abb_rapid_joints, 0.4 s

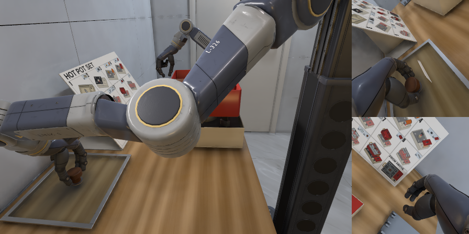R joints 64 31 -39 104 41 -94 -23, 464 -347 142, 0 0 -100, 96 26 0, 14, tips 15 32 125, 24 61 126, 6 61 125, -10 40 66, -22 39 60. L joints 41 61 -64 42 90 -84 -93, 561 286 40, 0 0 -100, -9 100 0, 39, tips 16 -19 125, 24 -73 125, 7 -74 126, -10 -43 56, -22 -42 51. Torso joints 600. Base. Camera 190 653 399, 21 -88 -43, -98 -21 -5
T_ROB_R: MoveAbsJ [63.7,31.4,-38.7,104.1,41.4,-93.7,-23.2], vmax, fine, tool0;
T_ROB_R: g_MoveTo 14.2;
T_ROB_R: Set_thumb [14.7,31.9,124.9];
T_ROB_R: Set_index [23.5,61.0,125.6];
T_ROB_R: Set_middle [5.8,61.3,125.4];
T_ROB_R: Set_ring [-10.1,40.2,65.9];
T_ROB_R: Set_little [-21.8,38.8,59.8];
T_ROB_L: MoveAbsJ [41.4,61.1,-64.2,42.0,89.6,-84.2,-93.0], vmax, fine, tool0;
T_ROB_L: g_MoveTo 39.3;
T_ROB_L: Set_thumb [15.8,-19.1,124.5];
T_ROB_L: Set_index [24.2,-72.9,125.4];
T_ROB_L: Set_middle [6.5,-74.0,125.5];
T_ROB_L: Set_ring [-9.8,-43.1,55.8];
T_ROB_L: Set_little [-22.0,-41.9,50.9];
Set_torso [599.5];
Set_base [0.0,0.0,0.0];

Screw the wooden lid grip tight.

T_ROB_R: g_MoveTo 14.6;
T_ROB_R: Set_thumb [14.7,31.4,124.9];
T_ROB_R: Set_index [23.5,61.9,125.6];
T_ROB_R: Set_little [-21.5,38.7,59.8];
T_ROB_L: MoveAbsJ [41.8,60.8,-64.2,42.6,89.4,-83.9,-92.2], vmax, fine, tool0;
T_ROB_L: g_MoveTo 44.2;
T_ROB_L: Set_thumb [15.2,-17.2,124.5];
T_ROB_L: Set_index [23.7,-76.5,125.4];
T_ROB_L: Set_middle [6.5,-75.6,125.5];
T_ROB_L: Set_ring [-9.7,-41.2,63.0];
T_ROB_L: Set_little [-21.1,-39.9,56.9];
